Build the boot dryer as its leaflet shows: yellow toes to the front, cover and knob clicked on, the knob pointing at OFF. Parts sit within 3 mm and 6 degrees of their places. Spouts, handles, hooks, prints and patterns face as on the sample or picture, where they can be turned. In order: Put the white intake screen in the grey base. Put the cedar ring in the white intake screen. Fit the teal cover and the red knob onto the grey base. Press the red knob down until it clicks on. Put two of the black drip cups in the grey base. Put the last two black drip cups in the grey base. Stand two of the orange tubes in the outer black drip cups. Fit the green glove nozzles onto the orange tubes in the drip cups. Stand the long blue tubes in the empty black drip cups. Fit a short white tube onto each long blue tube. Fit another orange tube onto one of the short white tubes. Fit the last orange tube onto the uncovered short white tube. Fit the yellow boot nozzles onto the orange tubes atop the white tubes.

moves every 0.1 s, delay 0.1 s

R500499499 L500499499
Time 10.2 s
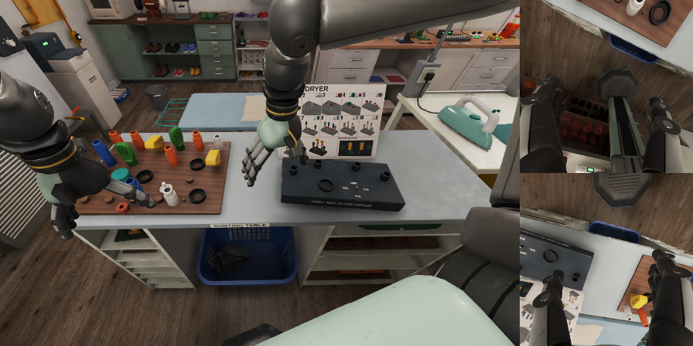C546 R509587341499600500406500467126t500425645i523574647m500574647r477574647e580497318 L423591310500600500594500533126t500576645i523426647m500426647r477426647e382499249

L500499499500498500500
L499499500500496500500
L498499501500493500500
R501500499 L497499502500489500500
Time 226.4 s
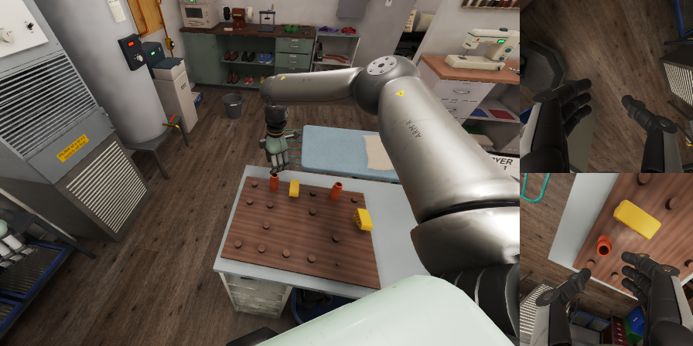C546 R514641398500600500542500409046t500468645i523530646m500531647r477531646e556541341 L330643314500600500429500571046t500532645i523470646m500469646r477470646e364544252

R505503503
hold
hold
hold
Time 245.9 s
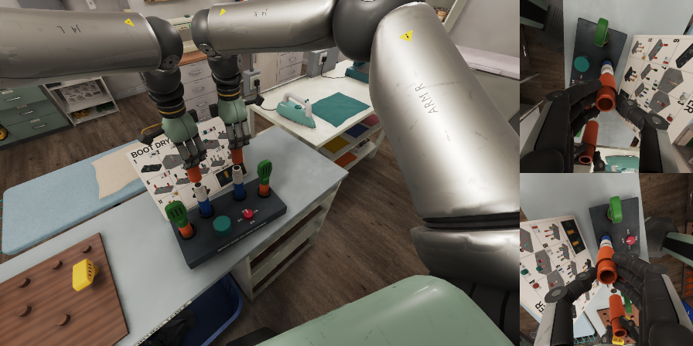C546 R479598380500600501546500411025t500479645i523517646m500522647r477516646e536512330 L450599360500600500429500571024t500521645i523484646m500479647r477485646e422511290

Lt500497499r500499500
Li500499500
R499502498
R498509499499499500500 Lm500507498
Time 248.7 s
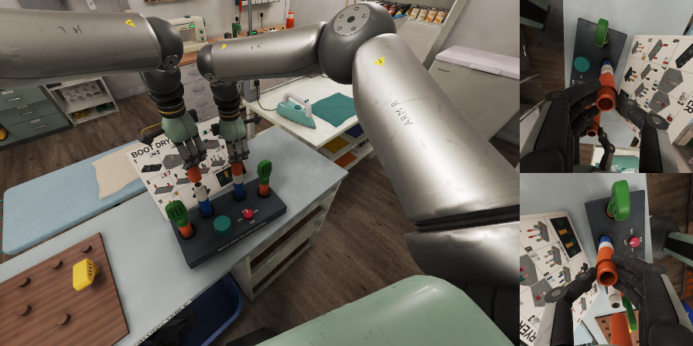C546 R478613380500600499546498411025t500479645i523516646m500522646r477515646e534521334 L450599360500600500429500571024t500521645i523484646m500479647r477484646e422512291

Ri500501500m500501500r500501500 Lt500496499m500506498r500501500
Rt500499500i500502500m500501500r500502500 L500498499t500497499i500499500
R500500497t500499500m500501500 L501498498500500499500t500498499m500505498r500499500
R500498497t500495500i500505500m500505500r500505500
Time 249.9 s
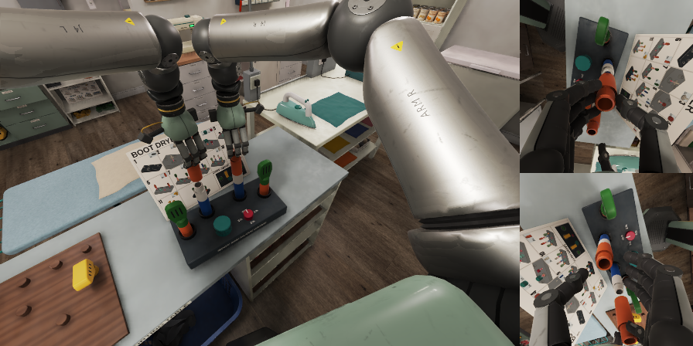C546 R479601378500600499526499404055t500464645i523534647m500536646r477534647e538515332 L450599361502600499429502571024t500521645i523484646m500478647r477485646e423512291

R511495480500518500500e518493500 Lt500498499
R513498477500518500500e521496501 Lm500505498r500499500
R513500477500518500500e521494499
R511502478500518500500e517496499 Lt500495499i500501500m500507498r500501500
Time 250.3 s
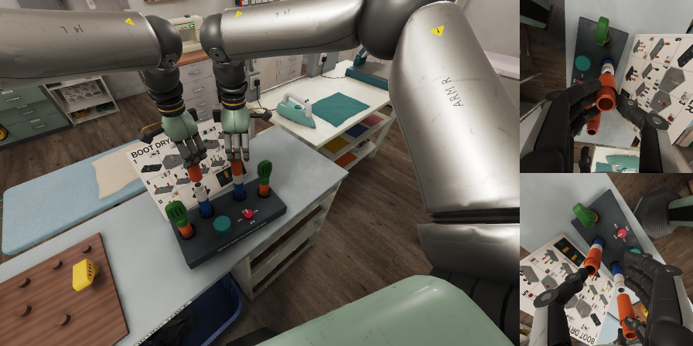C546 R484600369500600500499500400054t500464645i523535647m500536647r477535647e548511332 L450599361502600499429502571025t500522645i523484646m500479647r477484646e423512291

R509506481500519500500e514502502 Lt500492498i500502500m500508498r500502500
R507510485500519500500 Lt500490497i500503499m500509498r500503499
R505516490499518500500 Lt500492498
R502520494500518500500 Lt500495499i500500499m500508498r500499500
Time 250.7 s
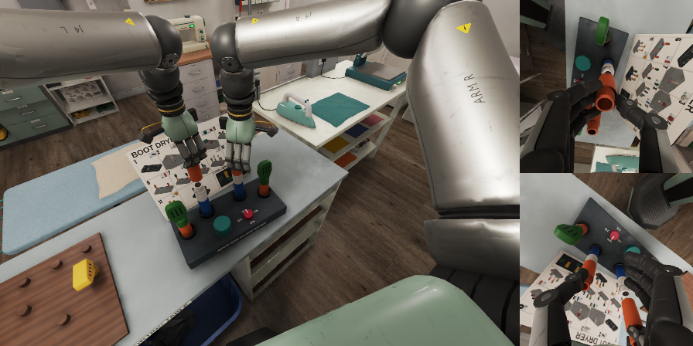C546 R487605364499600499471499404054t500464645i523535647m500536647r477535647e554513333 L450599361502600499429502571024t500519645i523486645m500478647r477486645e423512291

R501523497500518500500 Lt500497499i500498501m500507498
R500524498500519500500 Lt500498499
R500525498500519500500 Lt500499499i500498501m500506498r500498501
R500525498501518500500
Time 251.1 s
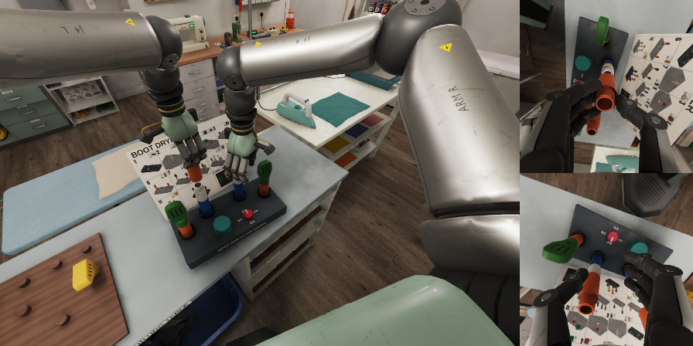C546 R488615363499600499446499416054t500464645i523535647m500536647r477535647e554521336 L450599361502600499429502571025t500521645i523484646m500478647r477485646e423512291

R500524498501518500500 Li500499500m500505499
R500524498500518500500 Lt500496499m500506498
R500525499500518500500 Lt500494498i500501499m500507498r500501499
R500525499501518500500e494515504 Lt500493498m500508498
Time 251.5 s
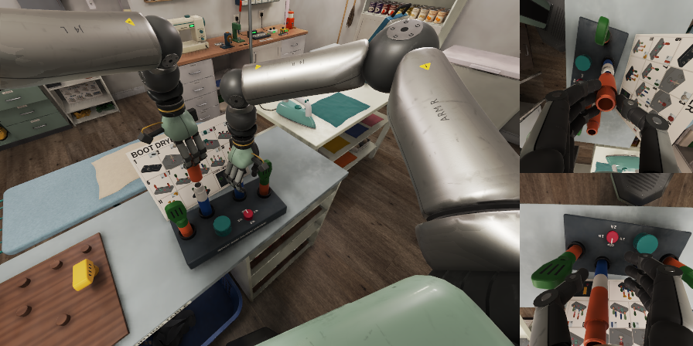C546 R488626363499600500425499434054t500464645i523535647m500536647r477535647e554529339 L450599361502600499429502571024t500521645i523484646m500479647r477484646e423512291

R500524498501518500500e494516504
R500523498500518500500 L499499498t500493498i500501500m500509498r500501500
R500520498500516500500 Li500501500r500501500
R500516499501513500500
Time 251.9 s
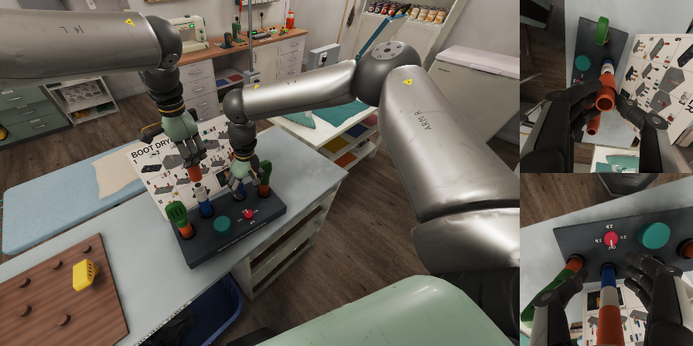C546 R488636363500600500412500453054t500464645i523535647m500536647r477535647e553534340 L450599361502600499429502571024t500520645i523485645m500478647r477485645e423512291

R500511498500509500500 Lt500495499m500508498
R500507498500505500500 Lt500496499i500499500m500507498r500499500
Lt500497499
Lt500498499i500498501m500506498r500498501
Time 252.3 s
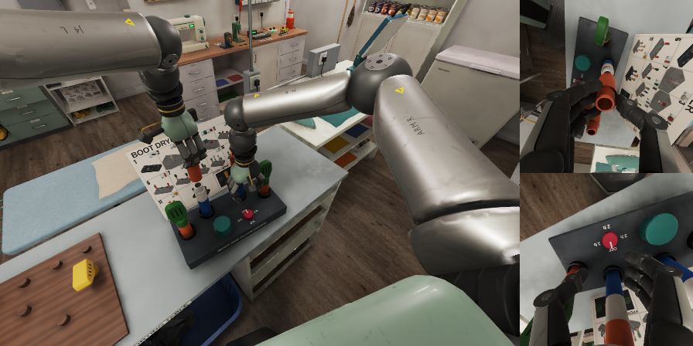C546 R488641363500600500407500464054t500464645i523535647m500536647r477535647e552539341 L450599361502600499429502571024t500520645i523485645m500478647r477485645e422512291

hold
Lm500507498
Lt500495499m500507498
Li500501500r500501500
R499499499 Lm500507498
L499500498
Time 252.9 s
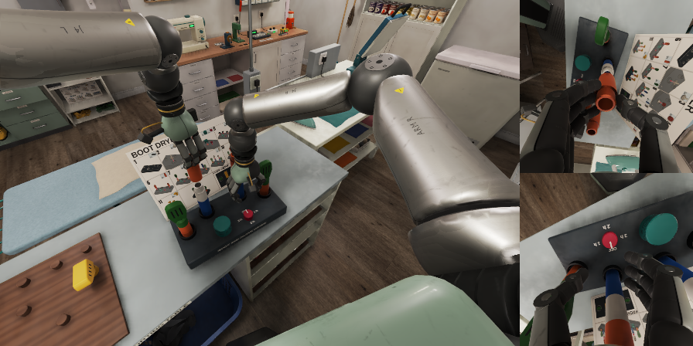C546 R488641363500600500407500464054t500464645i523535647m500536647r477535647e552539341 L450599361502600499429502571024t500521645i523484646m500479647r477484646e423512291

R500499499 Lt500496499m500506499
Lt500497499i500499500r500499500
Lt500498499m500505499
hold
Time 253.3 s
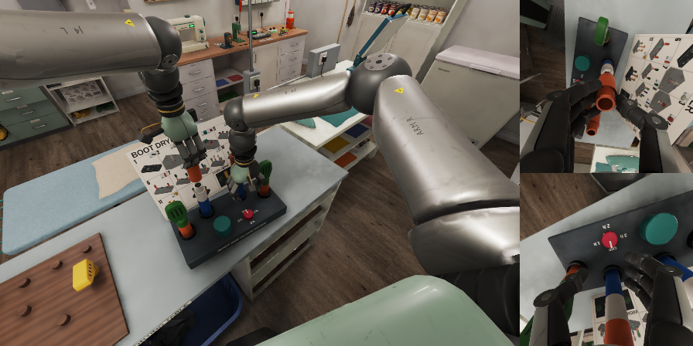C546 R488641363500600500407500464054t500464645i523535647m500536647r477535647e552539341 L450600361502600499429502571025t500521645i523484646m500479648r477484646e422512291

Li500499500r500499500
hold
Lt500497499m500506498
Lt500495499i500501500r500501500
Lt500494499m500507498
Lt500494498
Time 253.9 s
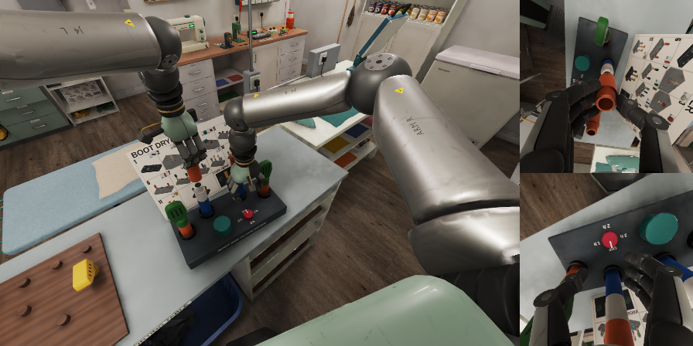C546 R488641363500600500407500464054t500464645i523535647m500536647r477535647e552539341 L450600361502600499429502571024t500521645i523483646m500479647r477484646e422512291

Lt500495499m500506499
L499505497t500497499m500505498
L498512497500500499500i500499500r500499500
L498517497t500498499m500505498
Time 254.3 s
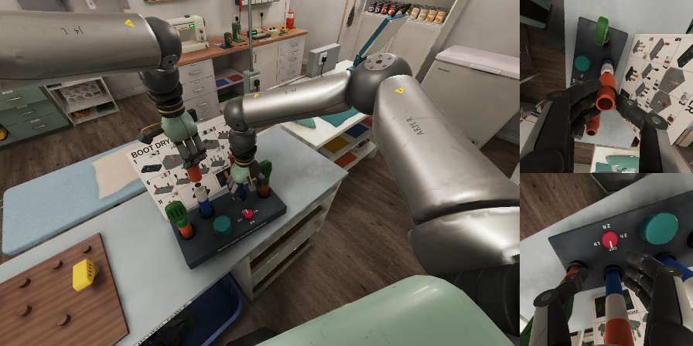C546 R488641363500600500407500464054t500464645i523535647m500536647r477535647e552539341 L449601360502600499429502571024t500521645i523484646m500478647r477484646e421514291

R499499499 L498518498500500499500m500505499
L499516498
L500513498t500496499i500501500m500507499r500501500
L500511498t500494499m500507498
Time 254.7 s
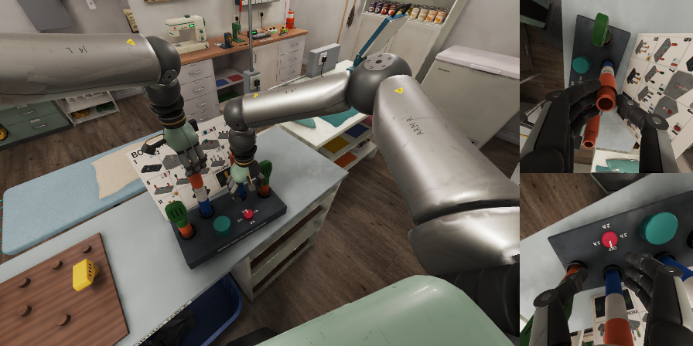C546 R488641363500600500407500464054t500464645i523535647m500536647r477535647e552539341 L449609360503600498429503571025t500521645i523483646m500479647r477484646e419517292

L500511497
L500512498t500495499
L499513498t500497499m500506499
L499512498t500498499i500499500m500505499r500499500
